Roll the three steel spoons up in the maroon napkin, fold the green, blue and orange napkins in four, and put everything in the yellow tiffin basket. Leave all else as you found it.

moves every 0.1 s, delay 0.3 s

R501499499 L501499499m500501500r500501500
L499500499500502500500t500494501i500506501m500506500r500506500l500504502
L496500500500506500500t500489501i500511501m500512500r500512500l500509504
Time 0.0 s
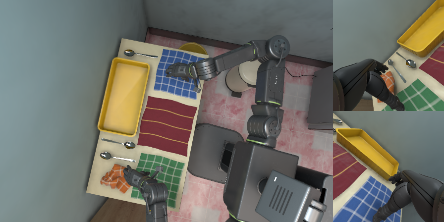C585 R511714308500600500403500525081t513490603i518589604m503590605r489590602l476588586e604680327 L466714200500600500597500474080t513510603i518411604m503410605r489410602l476412586e501656120

L491501501500512500500t500488501i500513501m500512500r500512500
L487502502499517501500t500488500i500511500m500512500r500512500l500505503
L485503503499520501500t500488500i500511500m500512500r500512500l501507502
L484503503499522501500t500488500i500510500m500512500r500512500l501512502
L483502503500522501500t500488500i500511500m500512500r500512500l500515501
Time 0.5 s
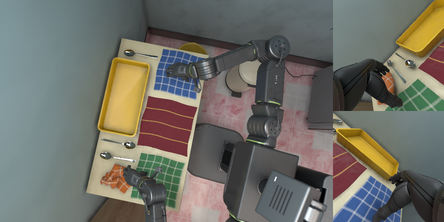C585 R511714308500600500403500525081t513490603i518589604m503590605r489590602l476588586e604680327 L465714200500600500595500469066t513500605i518422606m503421605r490421602l476420589e501657119

L483502502500522501500t500490500i500511500m500511500r500511500l500513500
L483502503500522501500t500492500i500506500m500505500r500505500l500505500e498506500
L484503503500523501500t500497500i500504500m500504500r500503500l500504500
L483503503500523501500t500500499i500502500m500501500
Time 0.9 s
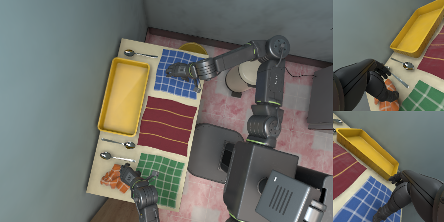C585 R511714308500600500403500525081t513490603i518589604m503590605r489590602l476588586e604680327 L460715202499600498587500451041t513488605i518434606m503434605r490434602l477430592e501660118

L483503503500523501500t500495499i500505499m500503500
L483504503500522501500t500498500i500501500m500501500l500501500
L484504503500522502500
L484505503500522502500
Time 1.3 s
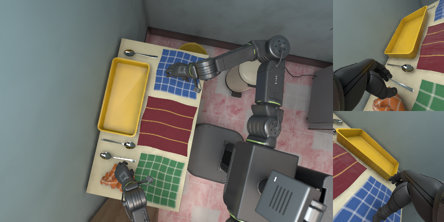C585 R511714308500600500403500525081t513490603i518589604m503590605r489590602l476588586e604680327 L455717203499600498572500430024t513480605i518442606m503442605r490442602l477439592e500662118

L484505503500523502500i500499500
L484506503499523502500
L484506502500523502500
L484508502500523502500
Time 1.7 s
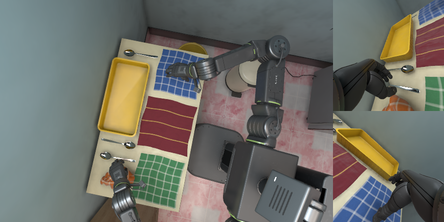C585 R511714308500600500403500525081t513490603i518589604m503590605r489590602l476588586e604680327 L448718204497600498550500413021t513478604i518444606m503444605r490442602l477441592e498667120

L484509502500523502500
L483511503499523502500e492516526
L483513503499522502500
L484517504500522502500
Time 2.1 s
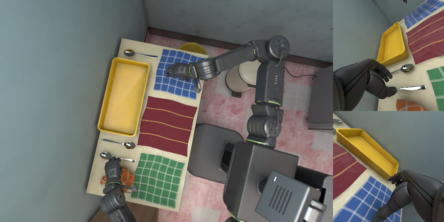C585 R511714308500600500403500525081t513490603i518589604m503590605r489590602l476588586e604680327 L443720205495600499526500403021t513478605i518443606m503444605r490442602l477441592e495673125

L484522503500522502500
L487528502501520502500
L490534501500515501500
L495534501500509501500
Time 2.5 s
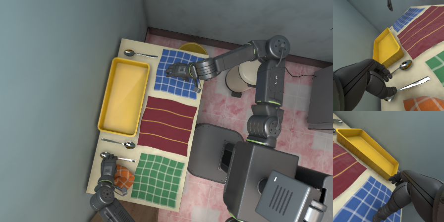C585 R511714308500600500403500525081t513490603i518589604m503590605r489590602l476588586e604680327 L437724206493600500501500400021t513478605i518443606m503444605r490442602l477441592e492679133

L498530500500504501500
L500521499
hold
hold
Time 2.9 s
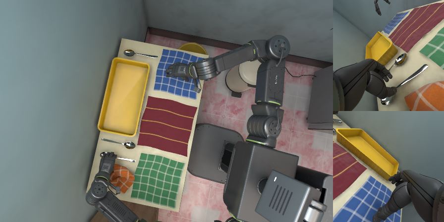C585 R511714308500600500403500525081t513490603i518589604m503590605r489590602l476588586e604680327 L433734208492600502482500402021t513478605i518443606m503444605r490442602l477441592e491686144

hold
hold
hold
hold
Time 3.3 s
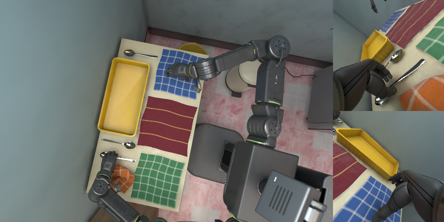C585 R511714308500600500403500525081t513490603i518589604m503590605r489590602l476588586e604680327 L432740208492600502480500402021t513478605i518443606m503444605r490442602l477441592e491689145

L502498498
hold
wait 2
L501500499
L501505500
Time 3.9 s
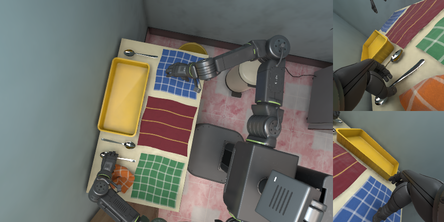C585 R511714308500600500403500525081t513490603i518589604m503590605r489590602l476588586e604680327 L433740207492600502481500402021t513478605i518443606m503444605r490442602l477441592e491689144

L502510501
L502514501
L502515501
L502511500
hold
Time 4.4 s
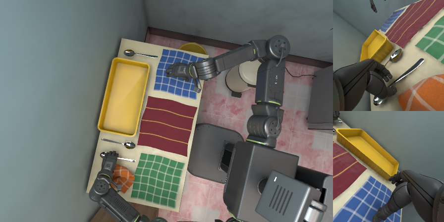C585 R511714308500600500403500525081t513490603i518589604m503590605r489590602l476588586e604680327 L433742208492600502481500402021t513478605i518443606m503444605r490442602l477441592e491690145

hold
hold
hold
Lt500497500i500504500m500503500r500503500l500503500
